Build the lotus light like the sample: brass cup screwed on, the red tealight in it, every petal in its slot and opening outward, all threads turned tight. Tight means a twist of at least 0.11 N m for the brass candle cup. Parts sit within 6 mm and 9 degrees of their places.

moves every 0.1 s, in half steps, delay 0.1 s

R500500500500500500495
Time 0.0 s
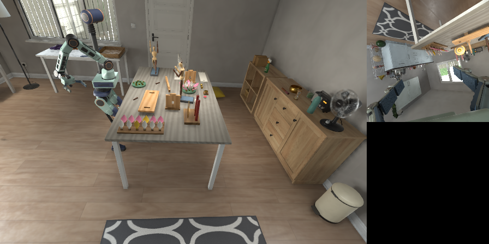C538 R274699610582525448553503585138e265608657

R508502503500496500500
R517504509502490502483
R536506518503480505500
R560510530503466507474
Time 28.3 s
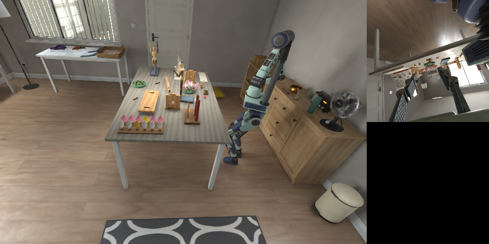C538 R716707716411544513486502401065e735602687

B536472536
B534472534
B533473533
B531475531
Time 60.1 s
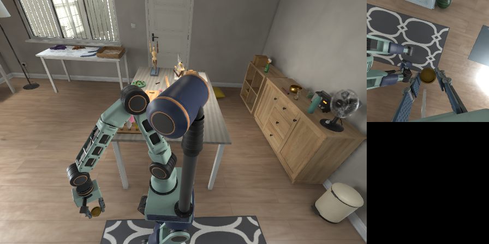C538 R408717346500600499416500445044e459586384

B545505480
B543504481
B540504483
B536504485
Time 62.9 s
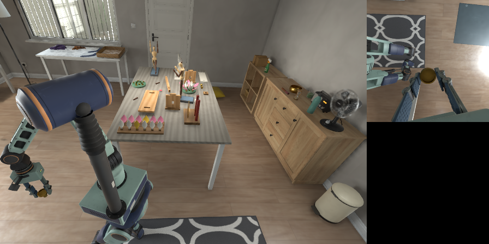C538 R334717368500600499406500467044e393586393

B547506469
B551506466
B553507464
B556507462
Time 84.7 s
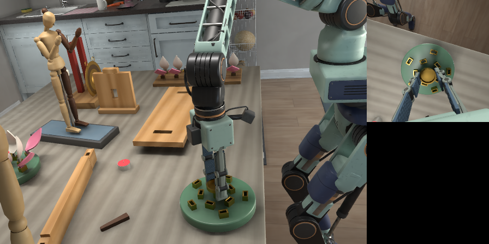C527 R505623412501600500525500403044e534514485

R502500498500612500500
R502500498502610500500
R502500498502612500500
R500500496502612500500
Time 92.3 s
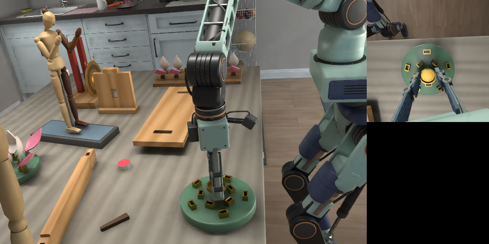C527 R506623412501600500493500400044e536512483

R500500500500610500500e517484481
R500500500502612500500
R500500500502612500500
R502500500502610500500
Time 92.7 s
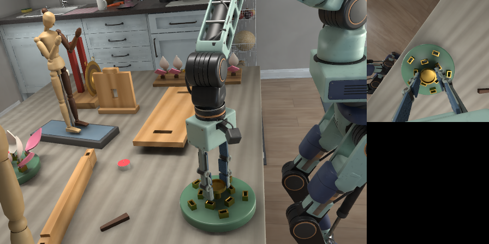C527 R506623412501600500421500439044e540508479

R502500500502612500500
R502500500502612500500
R500500500502610500500
R502500500502610500500
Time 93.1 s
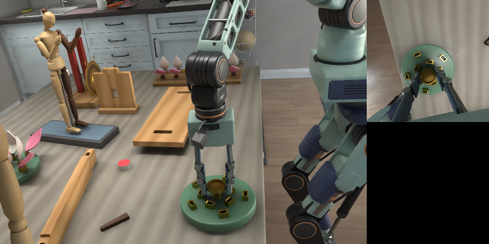C527 R506623412501600500402501520044e545504473

R502500500502612500500
R502500500502610500500
R502498500500612500500
R502498500500610500500
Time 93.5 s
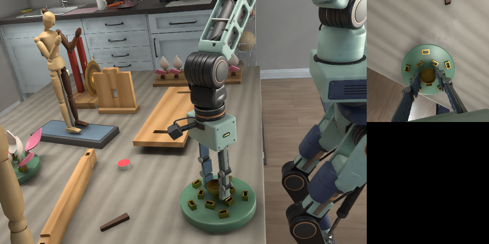C527 R506624412501600500450500587044e550503468

R502498498502610500500
R502498498502612500500
R502498500502612500500
R502498500502610500500
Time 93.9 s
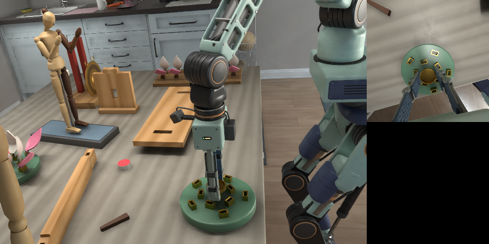C527 R506624412501600500533500594044e555502462

R502500500502610500500e523500479
R504500500502612500500
R504500500502612500500
R504500500502610500500
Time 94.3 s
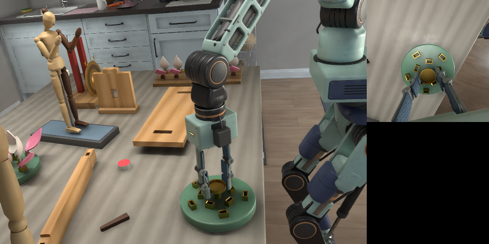C527 R506624412501600499593500537044e560502457

R504500500502610498500
R502500500502600498500
R502500498502582498500
R502500498500566498500
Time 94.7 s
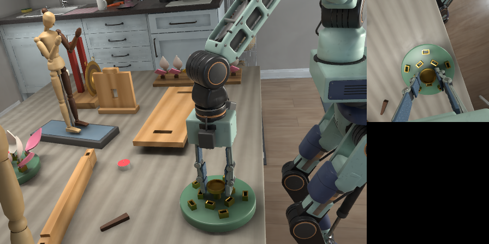C527 R506624412501600500592500461045e566503451

R504500502500552500500
R504500502500538500500
R504500500500528500500
R502500500502516498500
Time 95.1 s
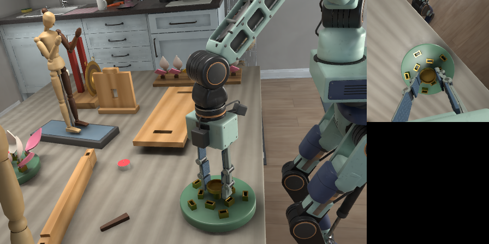C527 R506624412501600500575499433045e568504449

hold
R502500500500504500500
hold
hold
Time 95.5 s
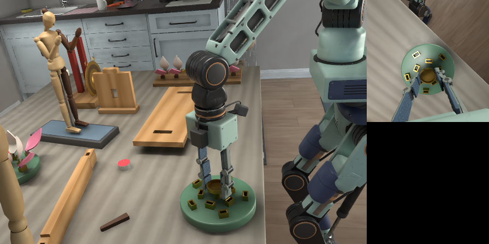C527 R506624412501600500572500430044e568505448

R504500500500502500520
hold
hold
R498500502
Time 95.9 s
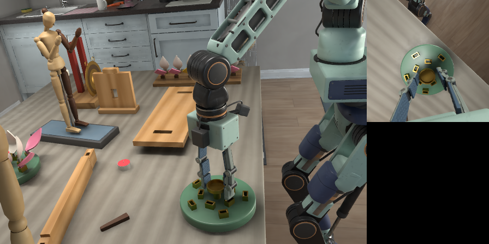C527 R506624412501600500571500430062e569504448

hold
hold
R500494500
R500482500
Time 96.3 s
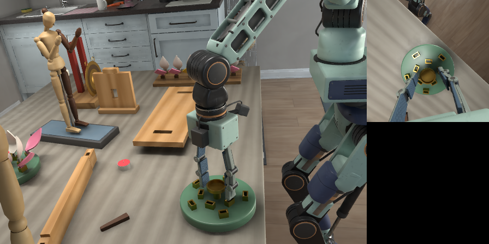C527 R506624412501600500571500430064e569504448

R498460502
R496432502
R485418511496500502500
R466416528492498506500
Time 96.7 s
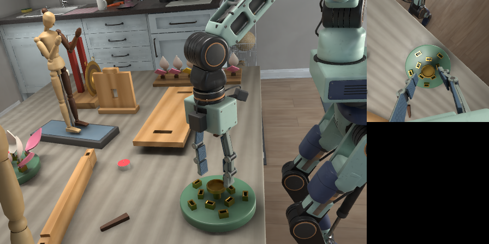C527 R505612412500600500571500430064e571500451

R445432548489496511500
R424458561483494517500
R410484570479494519500
R408496572479494519500
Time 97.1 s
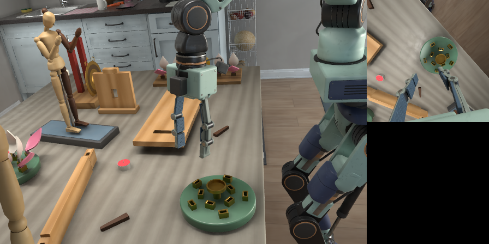C527 R491600423490599488574499432064e570490461

R408500572479494519500
R408500574479494519500
R407500576479494519500
R407502576477494519500
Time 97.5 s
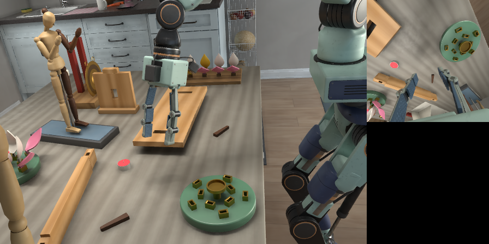C527 R471600439477593472577499436064e560487476

R406504574477494519500
R410506572477492519500
R420524565479494517500
R431548554483496515500
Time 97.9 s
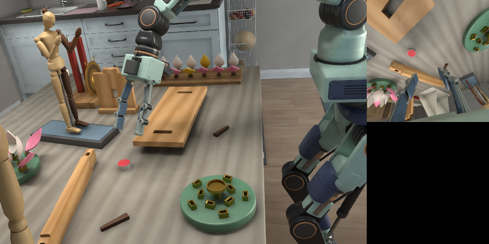C527 R451601456467583455580500440064e547491496

R450568537487496511500
R471582520
R488570507496500502500
R498542498
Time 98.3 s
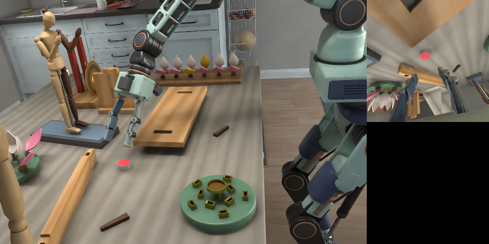C527 R441616463463577448581500442064e535505509

R502522500
R502514500
R502508498
R500504498
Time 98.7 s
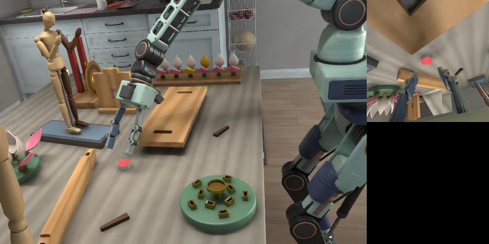C527 R441621463463577448581500441064e532509511

hold
R500502500
hold
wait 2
R502510500
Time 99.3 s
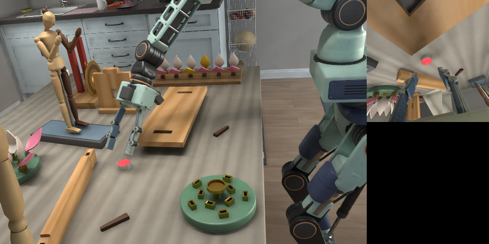C527 R441621463463577448581500441064e532509511

R502520498
R502536496
R504544494
R504538496498500502500
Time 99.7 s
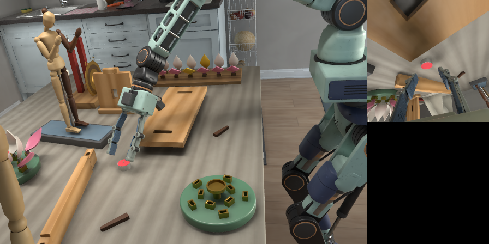C527 R442627462463577448581500441064e531512512

R502522498498500502467
R500510500500500500500
R500506498
hold
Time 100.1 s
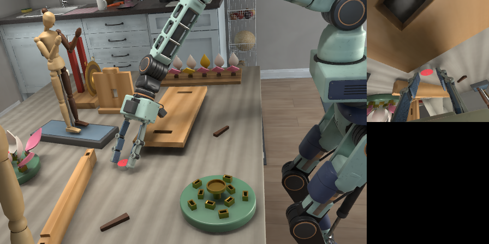C527 R442632461462576447581500442046e529516514

hold
hold
R500490500
R500478500
R500454500
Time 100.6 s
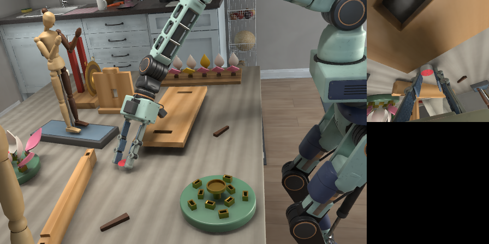C527 R442631461462576448581500442036e529516514

R500436500
R500416500
R502406498
R515402487500496500500
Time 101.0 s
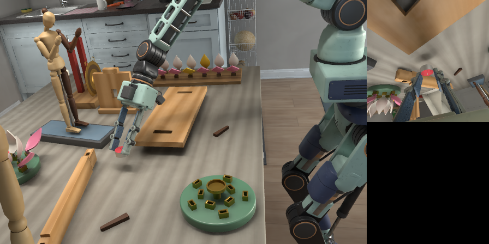C527 R442618462462576448581500441036e534507511

R533410476500492498500
R553428457500486498500
R573458441500482500500
R586480433500480500500
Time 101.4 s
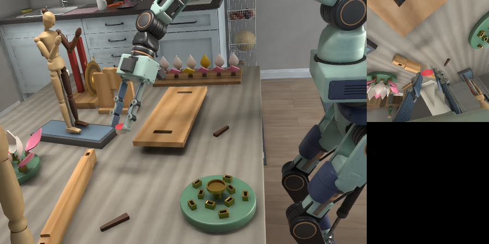C527 R449599456466577446584500446036e543493507

R592494430500478498500
R592500428500476498500
R592502428500476498500
R594500428500476498500
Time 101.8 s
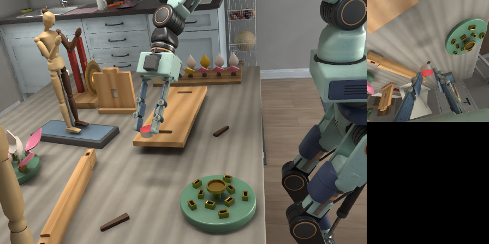C527 R469596441474577441592500460036e550486505

R594500428500478498500
R592504428500478500500
R592510430500478500500
R582526439500480498500
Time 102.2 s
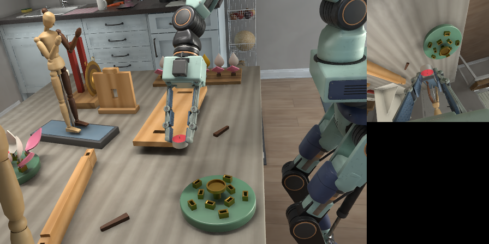C527 R490596425485577438597500477036e555482502

R569544448500482498500
R546558463498488498500
R525560480498494500500
R510544495500498500500
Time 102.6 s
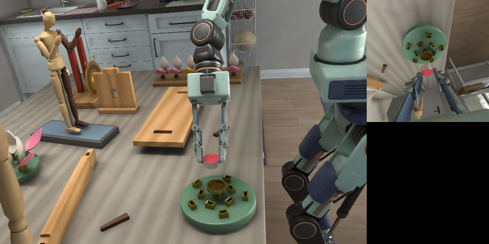C527 R505605414494577436599499489036e552486499

R502524500
R500510500
R500508500
hold
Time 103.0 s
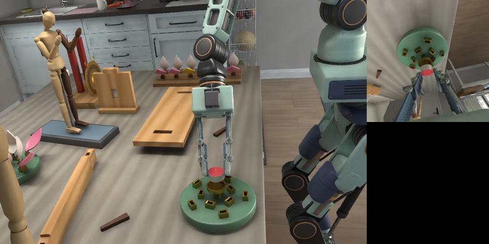C527 R506612413494577436600499490036e547490499

R500502500
hold
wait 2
R498506500
R498510498
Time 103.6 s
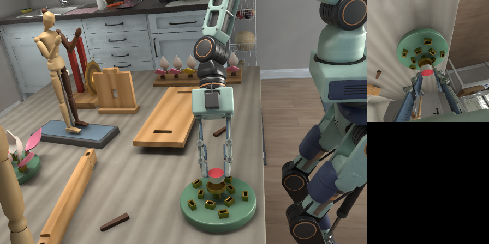C527 R506612413494577436600499490036e547490500

R498512498502500500500
R498508498
R500506498
hold
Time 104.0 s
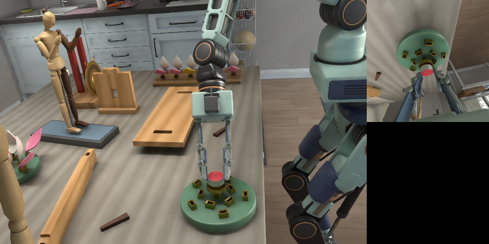C527 R506615412495577437600499490036e546492499

R498502500
hold
hold
hold
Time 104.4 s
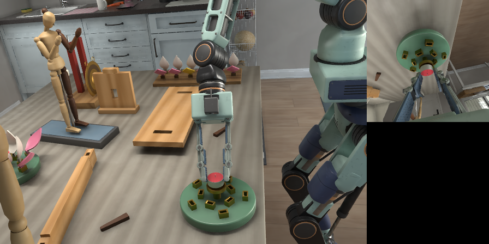C527 R506615412494577437600499490036e545492499

R500506500502500498500
R500512500504500498500
R500512498
R500508500
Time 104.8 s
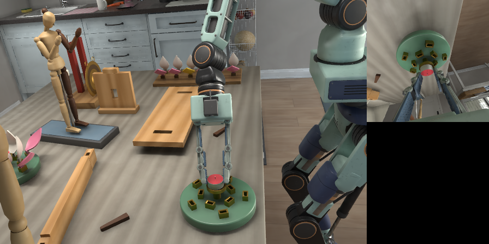C527 R506617412495578438600498490036e545493497

R500506500
R500506500
hold
hold
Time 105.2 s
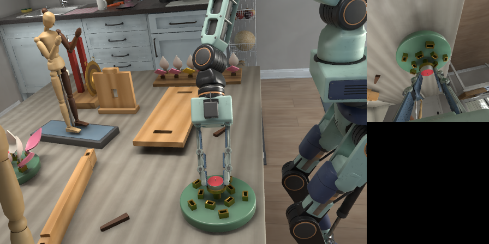C527 R505618412495578438600499490036e544494497

hold
R500504500500500500517
hold
hold
hold
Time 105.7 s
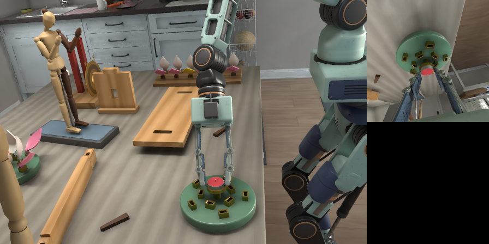C527 R505618412495578438600499490050e544494497

hold
hold
R500492500
R500478500
R502454500
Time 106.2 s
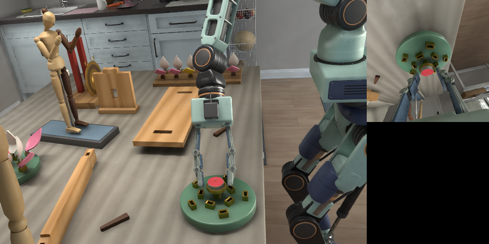C527 R505618412495578438600499490053e544494497

R502426502500498500500
R503420524502488500500
R512432559506474500500
R516454595510462499497
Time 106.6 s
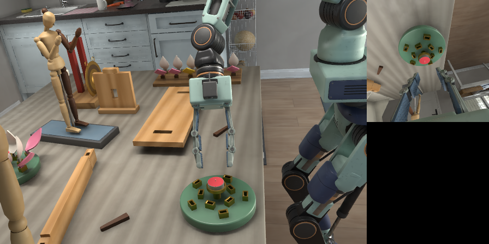C527 R506604414497579438600499494053e554484496

R521482615510454499500
R524498623510450501500
R524504629512446503500
R526502627512446503497
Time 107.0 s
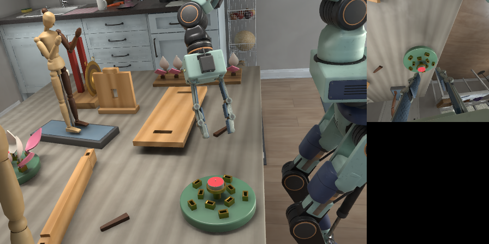C527 R510598437515583446597500526050e558480503

R524504627512446503500
R524502629510446505500
R526502629510448505500
R526502627508448505497
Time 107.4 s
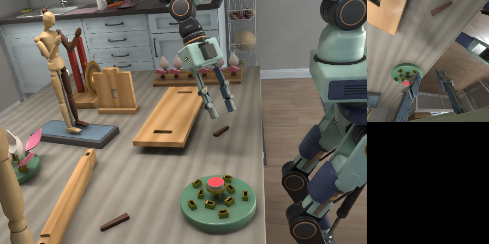C527 R515598465529588462579500561047e559479509

R524502627508446507500
R524502629509446509500
R524502627507446510500
R524502625507446510496
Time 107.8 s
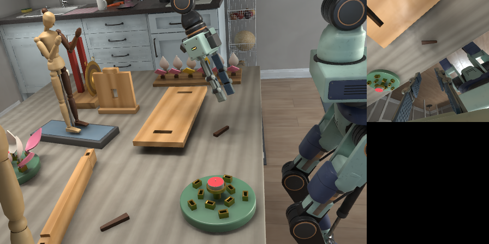C527 R521598493535591479550500587044e563476514

R522502627505448510500
R522502627505448510500
R524502627503446510500
R524500625501446510496
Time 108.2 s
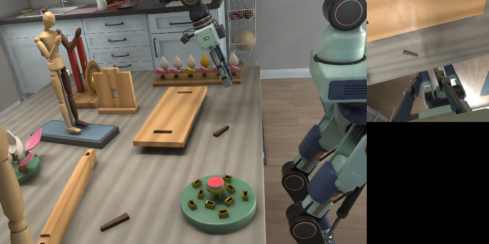C527 R525598520532595495513500599040e568473520

R522500625501448510500
R522502625501448510500
R522500623499448510500
R522500623497450510497
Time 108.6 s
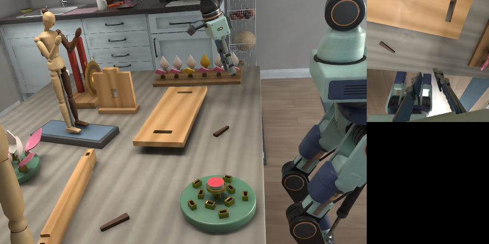C527 R530598548524597506473501596036e575471526

R522500623497450510500
R522500625497448510500
R522500623495448508500
R522500623495448508497
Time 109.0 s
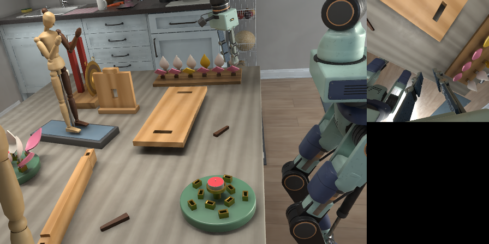C527 R535598575513599509439501579033e581470534

R522500623493448508500
R524500621492448506500
R523500619492448504500
R521506613492450504497
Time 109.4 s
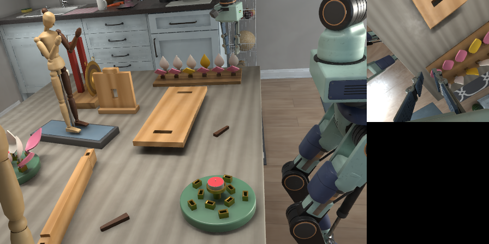C527 R539598602504600506413501550030e585474548

R518518601494456502500
R512524571496470502500
R506524536498484502500
R501518510
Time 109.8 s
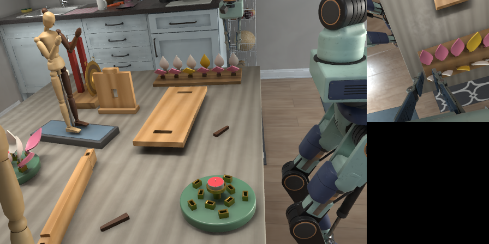C527 R543601623501600500402501521027e587483565

R500512500
R500508500
hold
hold
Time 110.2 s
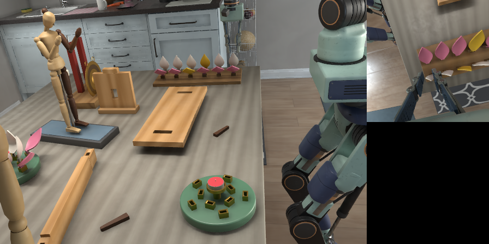C527 R544604625500600500402500518027e587485567

R500500500
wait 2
R500512500
R500526500
R498548498500498500500
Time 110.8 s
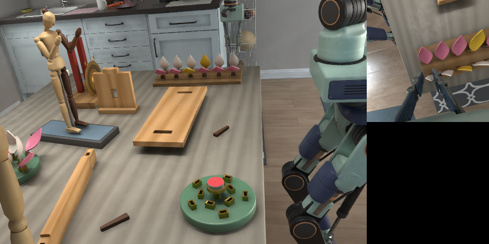C527 R544605625500600501402500518027e587485567

R496566498
R496574498
R498570498500500500500
R498550498
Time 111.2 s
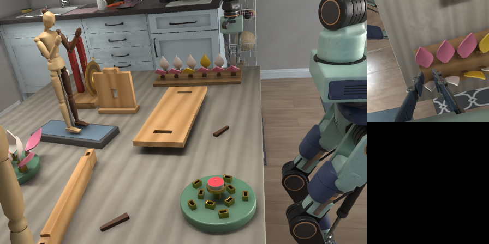C527 R543619625501600500402501517027e584491572

R498530500
R500514500
R500506500
hold
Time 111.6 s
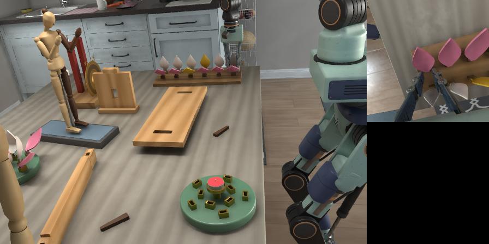C527 R543626624501600500402501517027e582495575

hold
hold
R500500500500500500479
hold
hold
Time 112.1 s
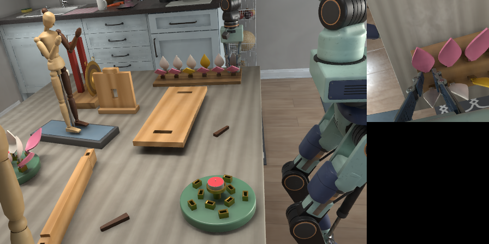C527 R543627624501600500402501517026e582495575

hold
hold
hold
hold
